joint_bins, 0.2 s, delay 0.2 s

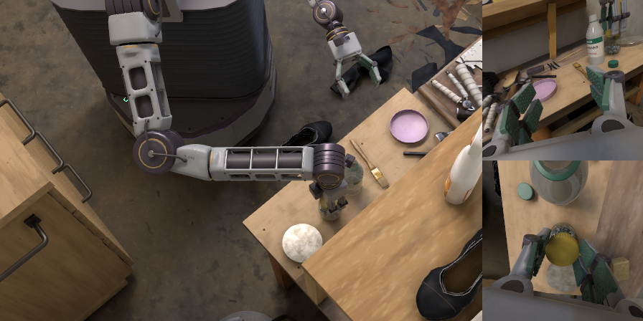R joints 10 59 -5 88 -121 94 146, 508 -582 506, 0 1 -100, 56 -83 0, 48. L joints 45 12 -80 75 -66 1 -67, 582 -242 499, 42 -88 -21, -90 -43 0, 82. Torso joints 26. Camera 536 -1173 2081, -15 40 -90, 99 9 -13

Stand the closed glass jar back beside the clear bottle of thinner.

128 128 128 128 128 128 128 82 128 128 128 127 128 128 128 186 128
